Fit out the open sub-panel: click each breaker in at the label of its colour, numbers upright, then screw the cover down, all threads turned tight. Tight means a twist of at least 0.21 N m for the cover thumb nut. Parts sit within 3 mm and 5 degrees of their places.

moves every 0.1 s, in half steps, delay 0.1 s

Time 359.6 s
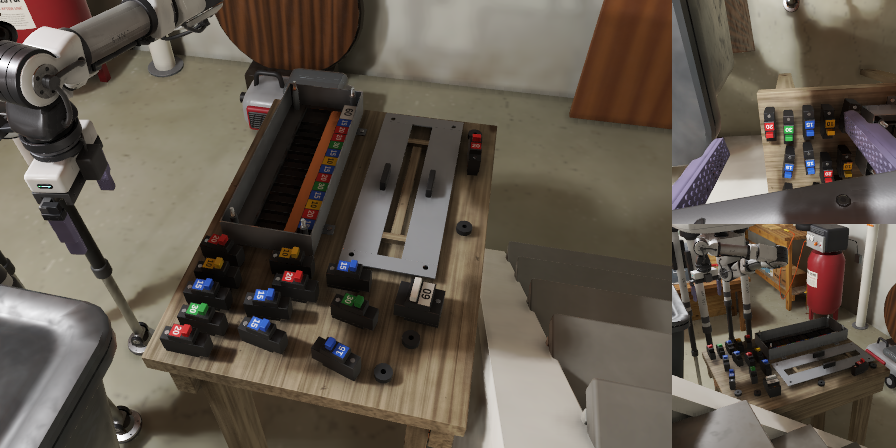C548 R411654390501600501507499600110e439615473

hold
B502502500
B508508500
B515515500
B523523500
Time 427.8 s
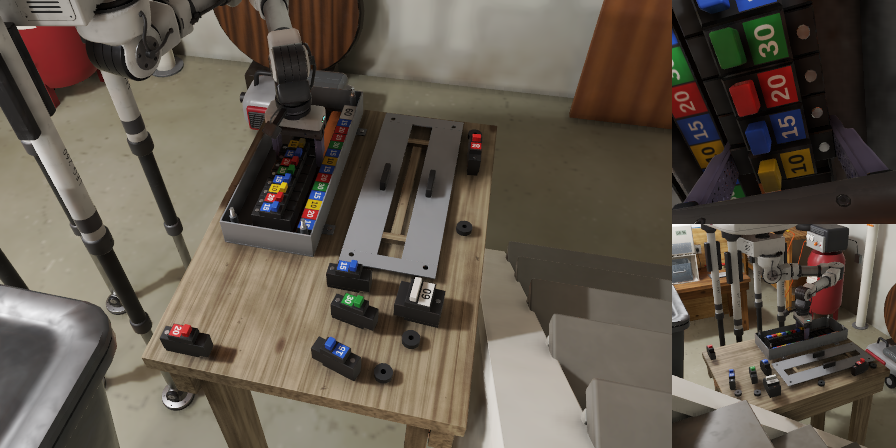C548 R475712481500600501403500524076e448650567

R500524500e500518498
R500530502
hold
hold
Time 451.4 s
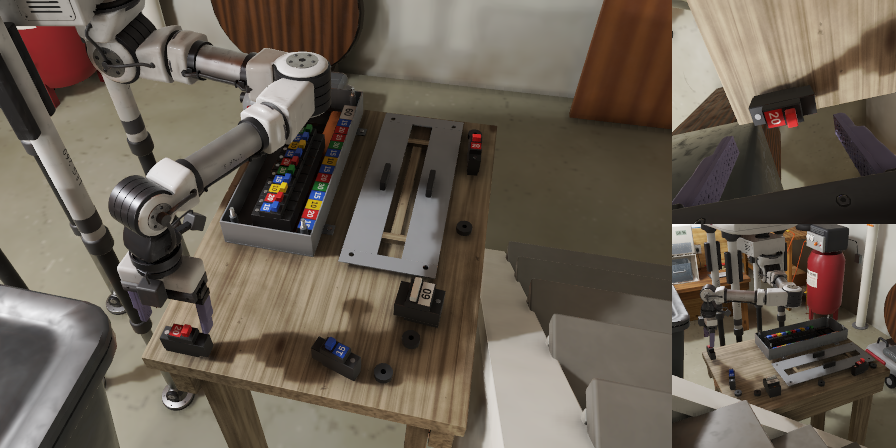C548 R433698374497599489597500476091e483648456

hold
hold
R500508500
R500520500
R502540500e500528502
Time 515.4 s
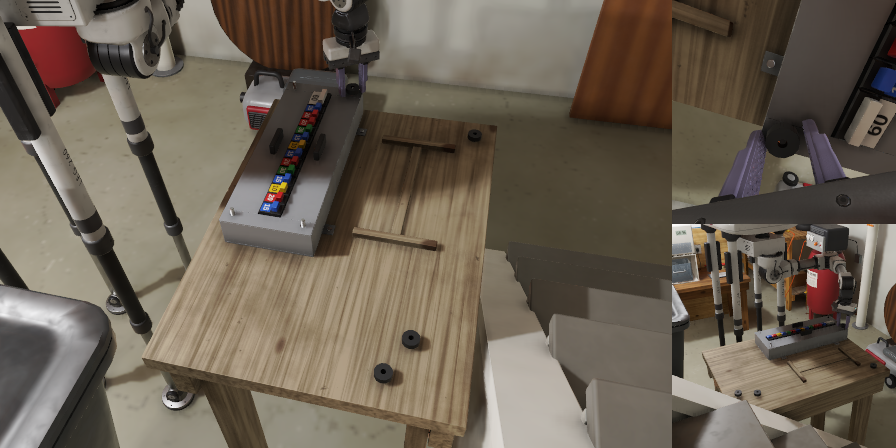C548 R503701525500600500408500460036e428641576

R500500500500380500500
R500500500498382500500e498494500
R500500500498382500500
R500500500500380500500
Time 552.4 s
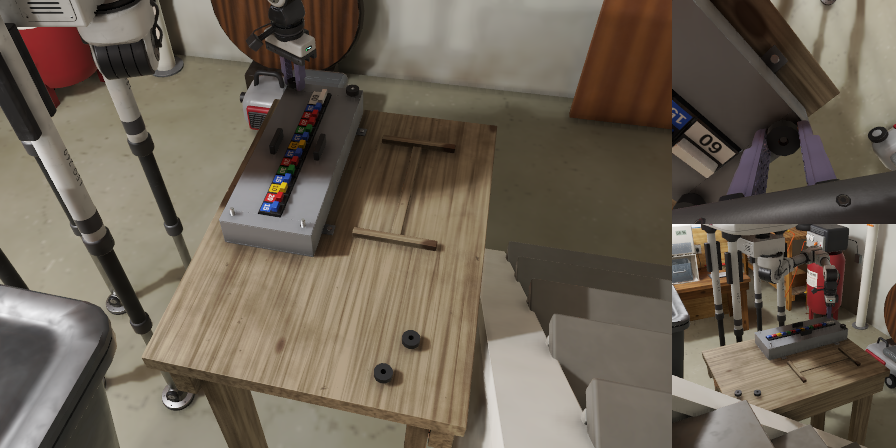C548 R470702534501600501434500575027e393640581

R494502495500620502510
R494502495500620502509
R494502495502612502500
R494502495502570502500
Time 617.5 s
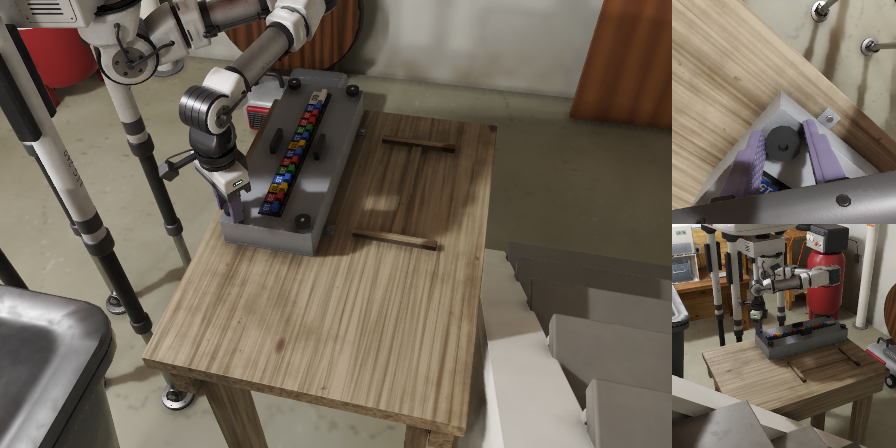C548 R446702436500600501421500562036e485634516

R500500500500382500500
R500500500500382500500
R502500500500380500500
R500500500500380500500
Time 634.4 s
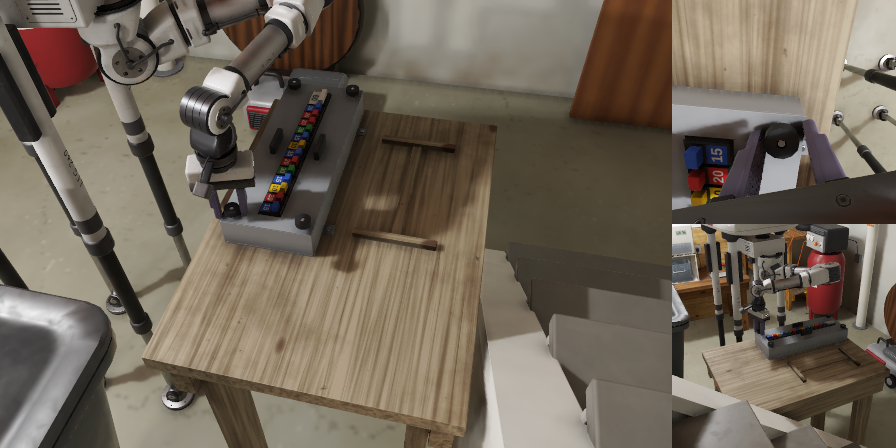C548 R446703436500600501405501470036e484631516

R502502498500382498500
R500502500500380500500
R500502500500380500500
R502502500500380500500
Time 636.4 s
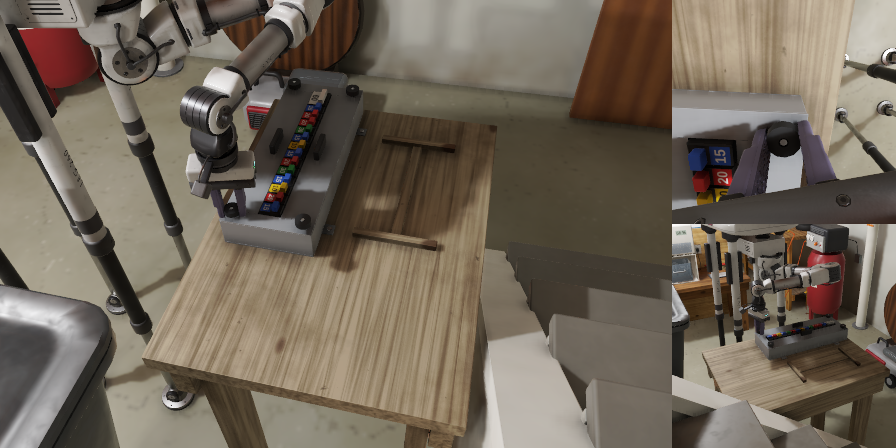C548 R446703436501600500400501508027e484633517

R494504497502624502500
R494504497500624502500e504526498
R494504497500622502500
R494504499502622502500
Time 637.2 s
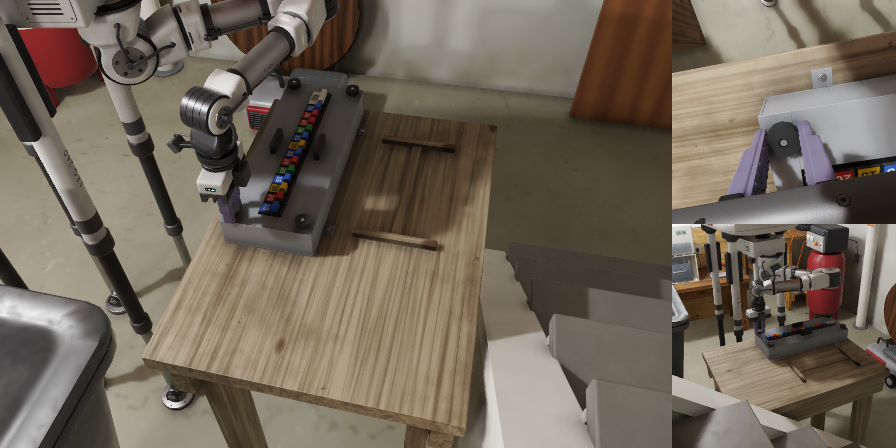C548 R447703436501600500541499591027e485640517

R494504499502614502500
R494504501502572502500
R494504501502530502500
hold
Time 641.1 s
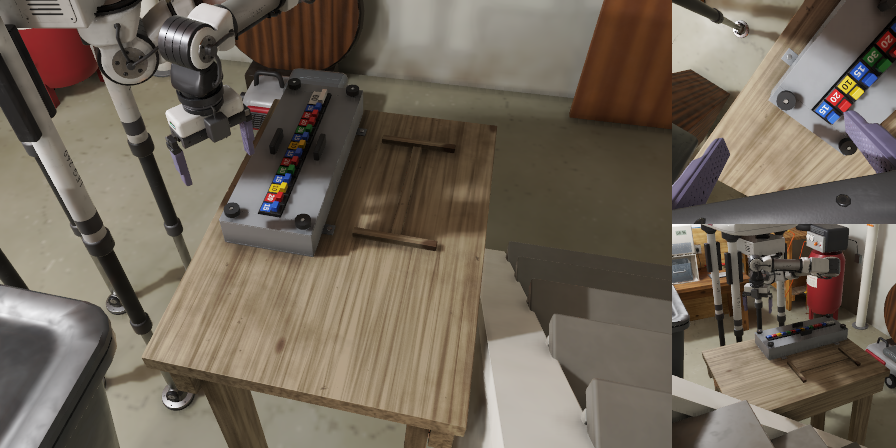C548 R446673436501600501580499560110e483626517

done
